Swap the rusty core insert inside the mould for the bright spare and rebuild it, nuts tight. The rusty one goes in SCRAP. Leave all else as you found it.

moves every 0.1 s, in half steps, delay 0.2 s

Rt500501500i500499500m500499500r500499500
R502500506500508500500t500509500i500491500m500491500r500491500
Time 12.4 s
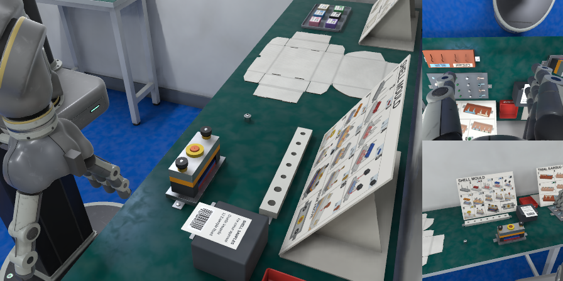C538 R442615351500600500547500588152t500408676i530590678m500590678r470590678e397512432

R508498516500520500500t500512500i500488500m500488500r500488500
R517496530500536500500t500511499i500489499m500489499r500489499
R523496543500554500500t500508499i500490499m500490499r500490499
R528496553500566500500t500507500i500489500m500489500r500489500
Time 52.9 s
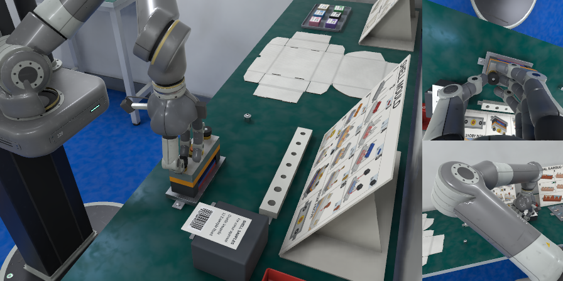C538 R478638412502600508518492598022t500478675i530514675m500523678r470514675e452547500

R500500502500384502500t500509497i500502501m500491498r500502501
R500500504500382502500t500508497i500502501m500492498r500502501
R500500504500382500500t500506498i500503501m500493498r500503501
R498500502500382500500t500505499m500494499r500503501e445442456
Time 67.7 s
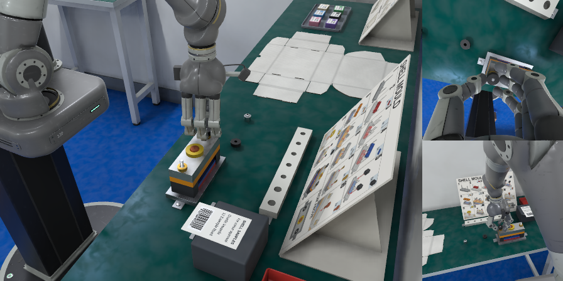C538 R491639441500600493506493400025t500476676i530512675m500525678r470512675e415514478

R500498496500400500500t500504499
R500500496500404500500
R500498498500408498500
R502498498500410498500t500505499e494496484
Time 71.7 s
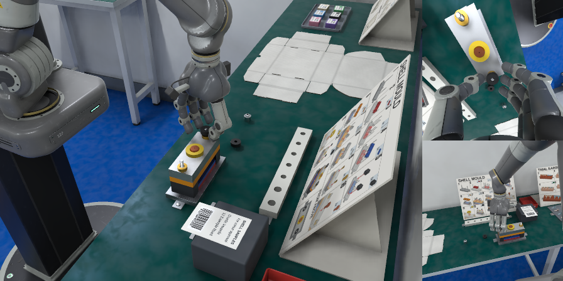C538 R491639441496600507454492589033t500471676i530527678m500527678r470527678e415512455

R498500500500594500500
R498500500500592500500
R500500500500592500500
R500500500500590500500
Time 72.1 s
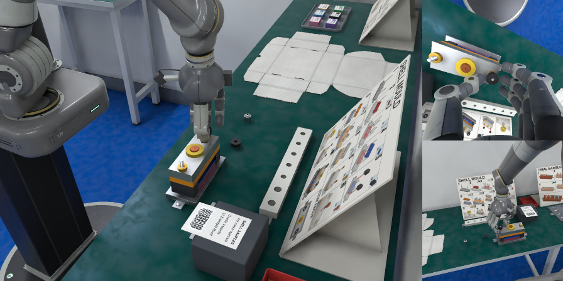C538 R491638441502600508527492596033t500471676i530527678m500527678r470527678e412511456

R498500500500586500500
R498498502500586500500
R500500502500586500500
R500500500500584500500
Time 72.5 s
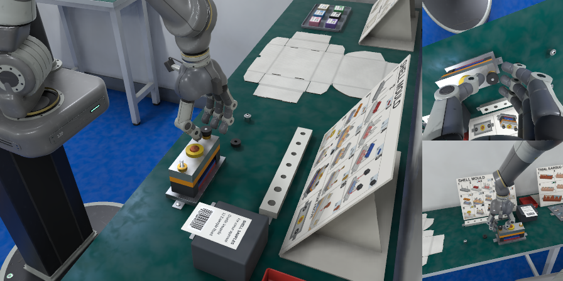C538 R491638441506600505582492557033t500471676i530527678m500527678r470527678e410510458

R500500500500584500500
R500498500500586500500
R500500502500586500500
R500500502500584500500
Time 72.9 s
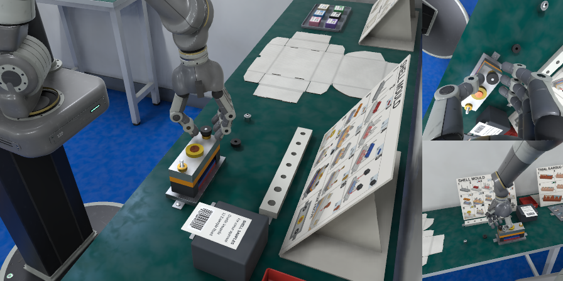C538 R491638441508600500600492495033t500471676i530527678m500527678r470527678e409510460

R500500502500584500500e505502518
R500500500498586500500
R500500502498588500500
R502500500500592500500
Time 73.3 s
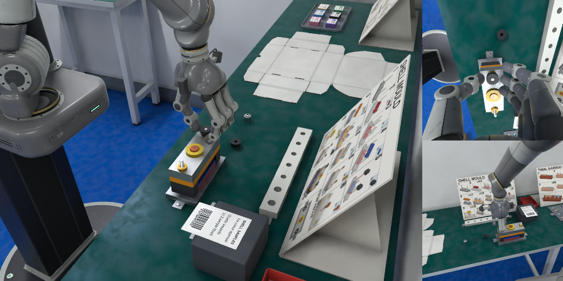C538 R491638441506600495576492435033t500471676i530527678m500527678r470527678e410511463

R502500500500594500500
R500500500500596500500
R500500500500600500500
R500500498500604500500
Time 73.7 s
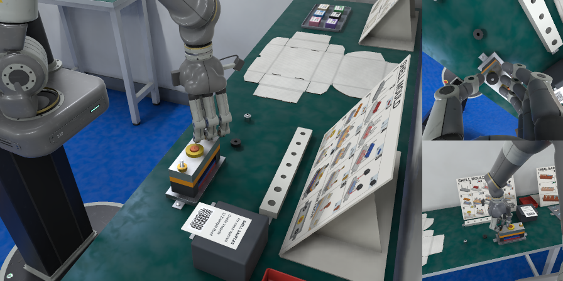C538 R491638441501600492515492401033t500471676i530527678m500527678r470527678e413512466

R502500500500608500500
R502500500500612500500
R500500498500614500500e523512527
R500500500500616500500
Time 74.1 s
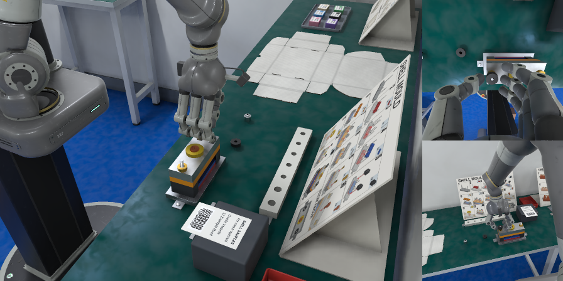C538 R491638441495600494438492422033t500471676i530527678m500527678r470527678e417513470

R500500500500614500500
R500500498500614500500
R500500498500614502500
R500500498500608502500
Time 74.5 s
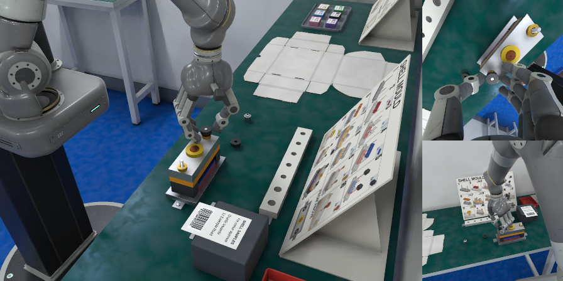C538 R491638441493600500400493499033t500471676i530527678m500527678r470527678e421516475

R500500500500586500500
R500502500500562500500e507510530
R498502498500552500500e522526563
R498502500500552500500t500501500i500498500m500498500r500499500e533546593
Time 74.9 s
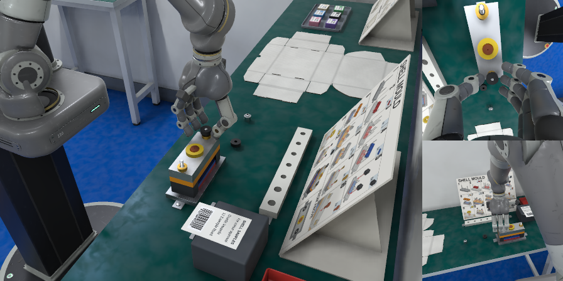C538 R491638441494600506426492566033t500471676i530527678m500527678r470527678e423518481

R500500502500550500500t500504500i500495500m500494500r500495500e537560601
R500500500500546500500i500495500e541570593
R500502498500544500500t500504500i500495500m500495500r500495500e543578587
R500502498500544502500i500499500m500498500r500499500e547590583
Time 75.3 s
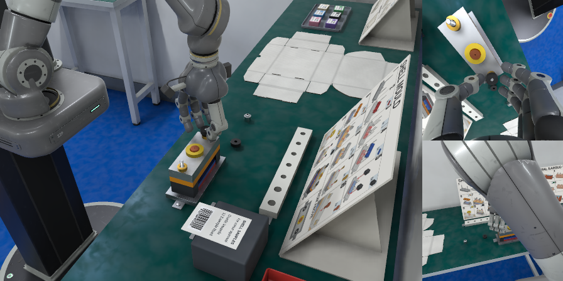C538 R491638441497600507457492590028t500472676i530524678m500524678r470524678e431530501

R500502500500544502500t500514495i500493498m500491497r500494498e548600575
R500502500500532500500t500525489i500488495m500485494r500488495e536578551
Rt500526488i500487495m500484494r500487495
Rt500523490m500483494r500492497
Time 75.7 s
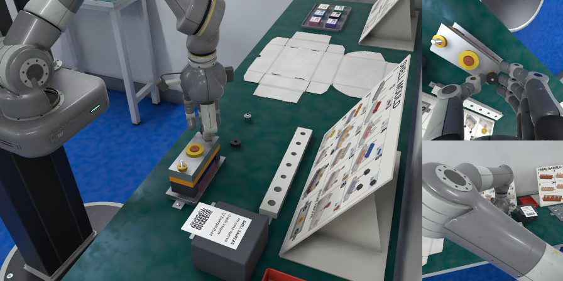C538 R491639441499600507489493599022t500476675i530518677m500522678r470519677e440549517

Rt500518493i500498500r500498500
Rt500514495i500502502m500485496r500502502
R498500504500468500500t500510496i500504502m500488496r500504502
R500500504500422500500t500508497i500505502m500489497r500505502
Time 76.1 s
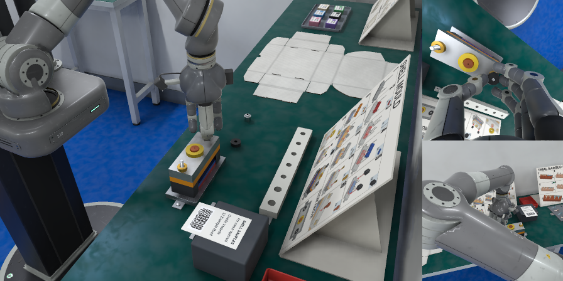C538 R491639440499600508491492599021t500479674i530509674m500523679r470509673e441550517

R500500504500392502500t500506498i500505501m500490497r500505501
R498500504500382502500t500505499m500491498r500504502
R498500502500382500500i500502501m500490497
R498500502500382500500t500508497
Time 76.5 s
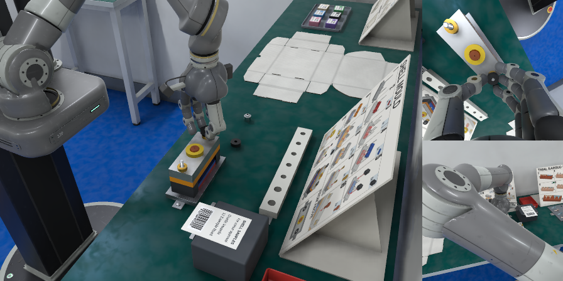C538 R491639441495600506436492577022t500477675i530514676m500523679r470515676e436538509

R498502502500382500500t500509497r500499499
R498502502500382500500i500499500r500499499e462446441
R498500500500382500500t500508498
R498500500500382500500
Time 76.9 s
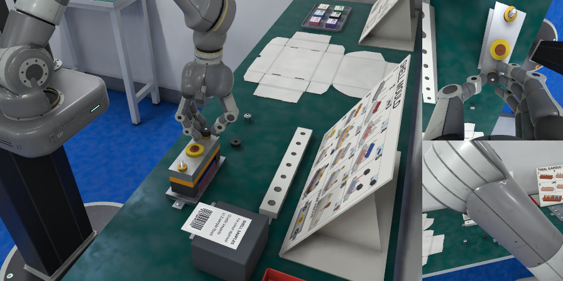C538 R491639441492600500400492499022t500477675i530515677m500522678r470516676e428526498

R498500500500382500500
R496500500500382500500t500507498i500501500r500501501
R498500500500382498500m500491498
R498500498500382498500t500506498
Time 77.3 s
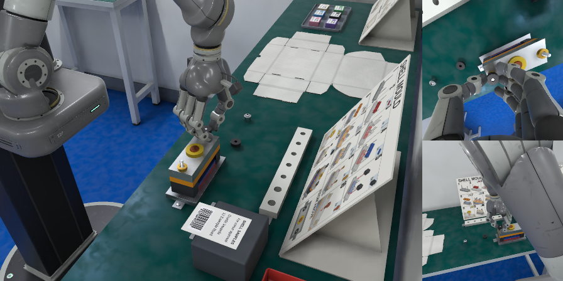C538 R491639441495600494438492422022t500477675i530515676m500522678r470515676e420518486

R498500498500386500500m500492498
R500500498500390500500i500501501
R500500498500394500500t500505499r500501500
R500500498500400498500m500493498
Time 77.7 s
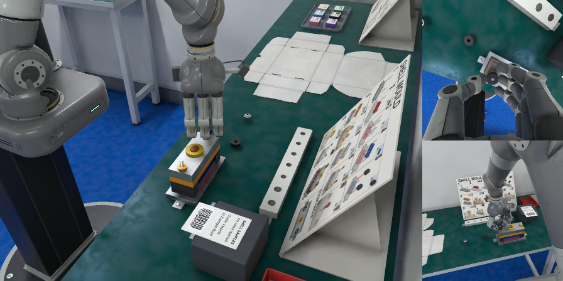C538 R491638441501600492520492402022t500476675i530516676m500522679r470516677e414513474

R500502498500404498500t500504499
R500500498500406500500i500501500m500494498
R500500498500410500500r500501500
R500502498500412500500t500503499e498500490
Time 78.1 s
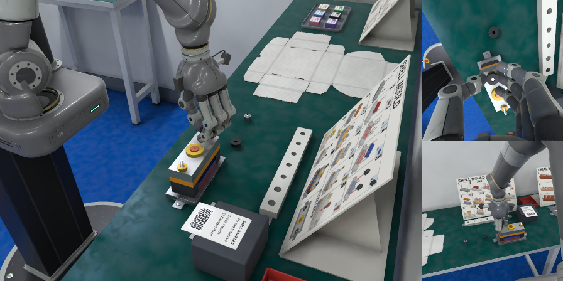C538 R491638441507600495582492443022t500476676i530517677m500522679r470517677e410511467

R500500500500412500500t500504499m500493498
R502500500500414500500t500505499i500499500m500492498r500499500
R502500500502414500500t500506498m500491498
R502500500502414500500
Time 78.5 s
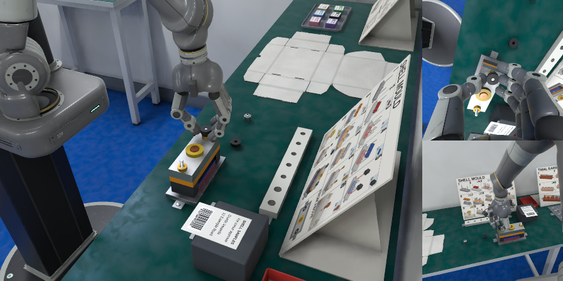C538 R491638441508600500599492508023t500476676i530517677m500522679r470518677e410511464

R502500500500416500500m500492498
R500502500500414500500t500505499m500493498
R500502500500412500500t500504499i500501500r500501500
R500500500500410500500t500503499m500494498
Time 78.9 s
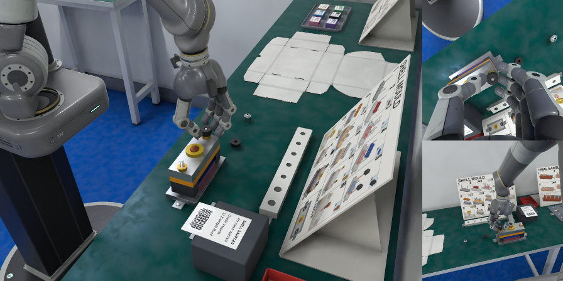C538 R491638441506600505574492567022t500476676i530516677m500522679r470517677e412511462

R500500500500408500500
R500502500500408500500t500503499i500501500
R500502500500406500500t500505499m500493498e518504499
R500500500500402500500i500499500r500499500
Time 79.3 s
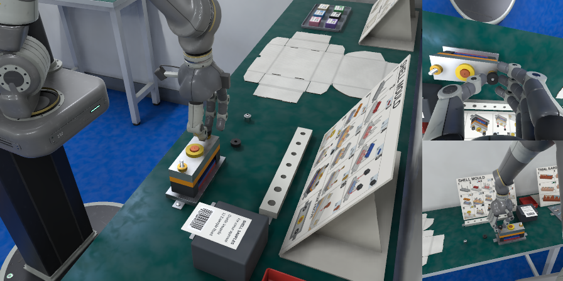C538 R491638441501600508514492599023t500476676i530517677m500522679r470518677e414512460

R500500500500422500500t500503499i500499500m500497499
R500502500500456500500t500500499i500499500m500501500r500501500
R500502500500478500500t500498500i500502500m500502500r500502500
R500500500500484500500t500497500i500504500m500503500r500504500
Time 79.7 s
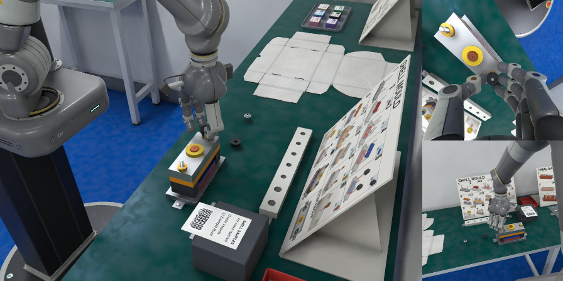C538 R491638441497600507454492588023t500476676i530517677m500522679r470517677e416512459

R500500500500484500500t500496500i500505500m500504500r500505500
R500500500500484500500t500496500i500505500m500504500
R500500500500484500500t500498500i500506500r500504500
R500500500500484500500r500504500
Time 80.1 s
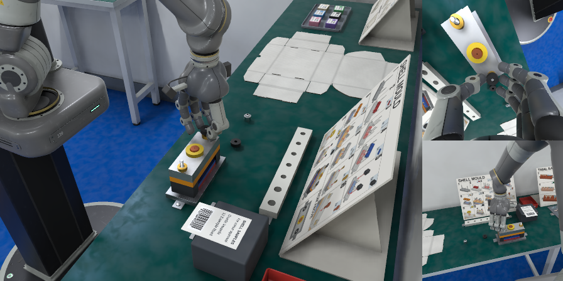C538 R491639441495600506442492581030t500472676i530521677m500526679r470522677e417513459

R500500500500484500500m500500499r500503501
R500498500500484500500i500502501r500502501
R500498500500484500500
R500500500500484500500
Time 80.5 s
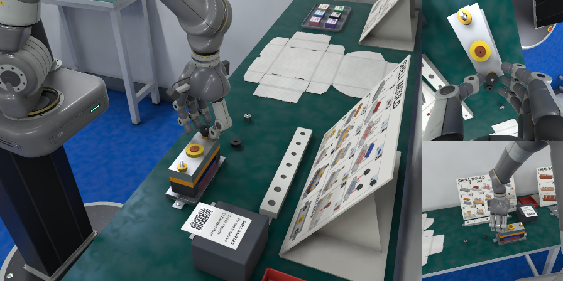C538 R491639441495600506432492573033t500471676i530526677m500527678r470526678e417513459

R500502500500484500500e500502484
R500500500500484500500e495500468
R500498498500490500500
R500498500500496500500
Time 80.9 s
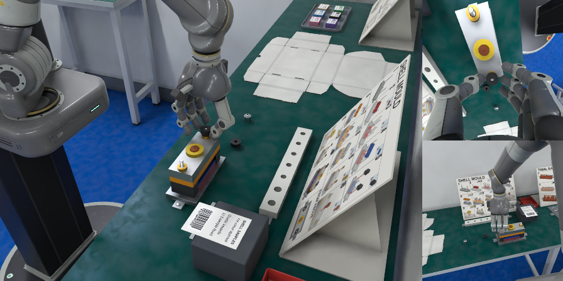C538 R491639441494600505424492564033t500471676i530527678m500527678r470526678e417513455

hold
hold
hold
hold
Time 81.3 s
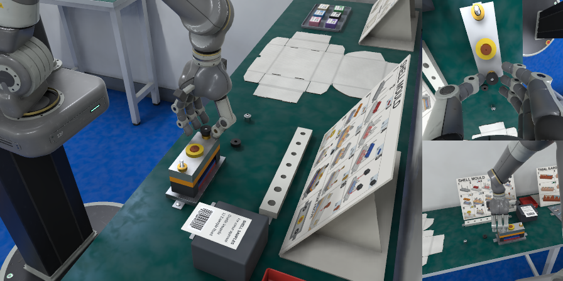C538 R491638441494600505421492561033t500471676i530527678m500527678r470526678e416513455

R500500500500544500500
R500500500500590500500
R498498500500604500500
R498498498500600500500
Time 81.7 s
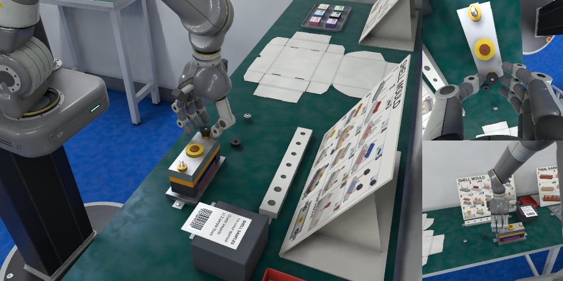C538 R491638441495600506438492578033t500471676i530527678m500527678r470526678e416512455

R498498500500598500500
R500498500500596500500
R498500500500592500500
R500500500500590500500
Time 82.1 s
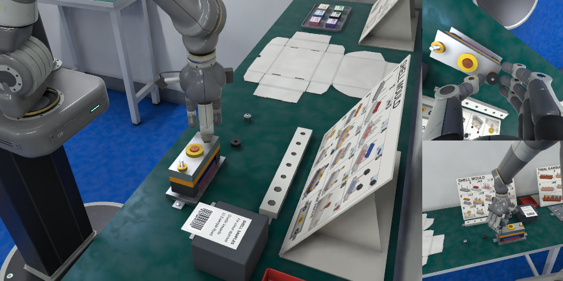C538 R491638441500600508510492599033t500471676i530527678m500527678r470526678e413511456

R500500500500588500500
R498500502500588500500
R498500500500586500500
R498500500500586500500
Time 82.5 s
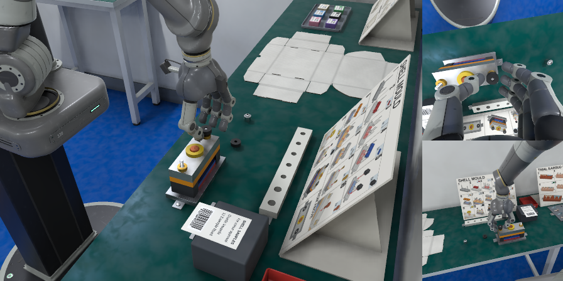C538 R491638441505600506571492570033t500471676i530527678m500527678r470526678e410511458

R500500502500584500500
R500498500500584500500
R500498500498586500500
R500500500498586500500
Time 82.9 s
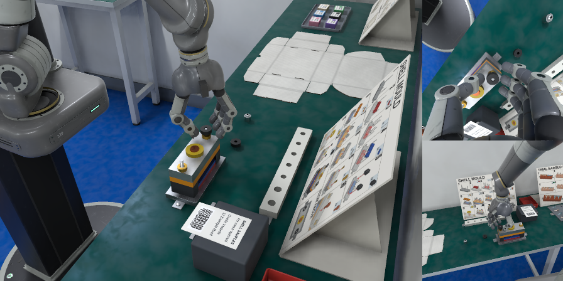C538 R491638441508600501599492512033t500471676i530527678m500527678r470526678e409510460

R500500502500584500500
R500500502500586500500
R500500500500586500500
R502500500500588500500
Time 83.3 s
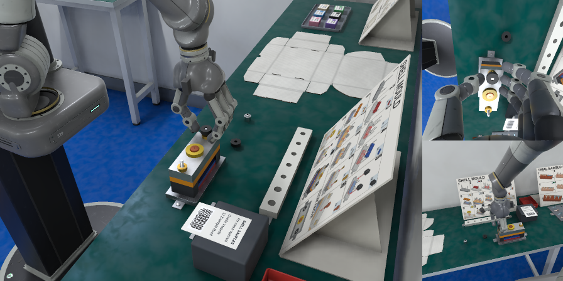C538 R491638441507600496585492448033t500471676i530527678m500527678r470526678e409510461

R502500500500590500500
R500500500500594500500e515506522
R500500502498596500500
R502500502498600500500
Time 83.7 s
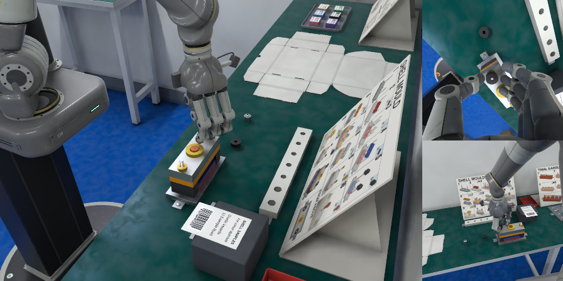C538 R491638441503600493533493406033t500471676i530527678m500527678r470526678e412511465

R502500498500604500500
R500500498500608500500
R500500500500614500500
R500500500500616500500
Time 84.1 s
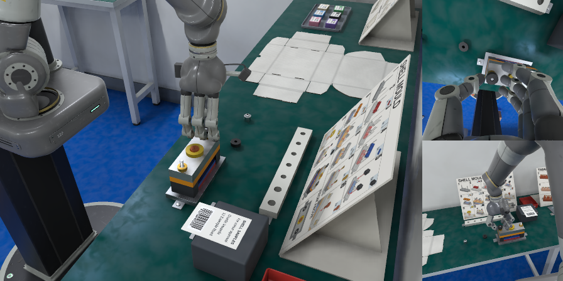C538 R491638441497600493457492410033t500471676i530527678m500527678r470526678e416513469

R502500498500614500500
R500500498500614500500
R500500498500616500500
R500500500500614500500e513510528
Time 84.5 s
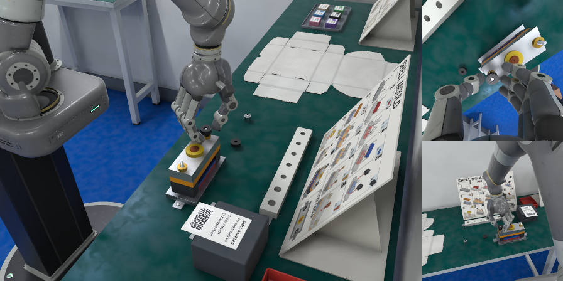C538 R491638441492600498403492477033t500471676i530527678m500527678r470526678e420515473

R500500500500608500500
R500500500500582500500
R500502498500558500500e509510526
R498502498500548502500e520524557
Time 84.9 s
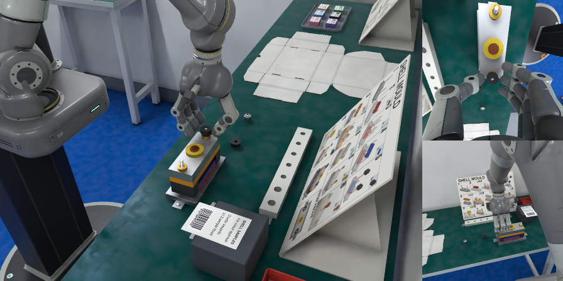C538 R491638441494600505418492557033t500471676i530527678m500527678r470526678e422517478

R498502500500546502500e531540587
R500502500500546500500t500505500i500494500m500495500r500495500e535552597
R500502500500546500500e539564595
R500500500500544500500t500505500i500494500m500495500r500495500e541572589
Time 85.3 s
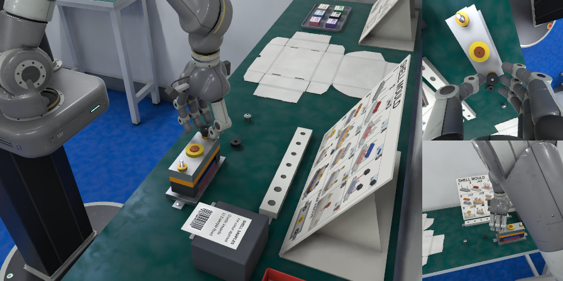C538 R491638441495600507445492583033t500471676i530527678m500527678r470526678e428525494

R500500500500544500500t500502500i500498500m500499500r500499500e543584585
R498502498500544500500t500511496i500495498m500495498r500495498e546596579
R500502498500538500500t500520491i500490496m500490496r500491496e542590561
R500502500500522500500t500521491i500490496m500488496r500490496
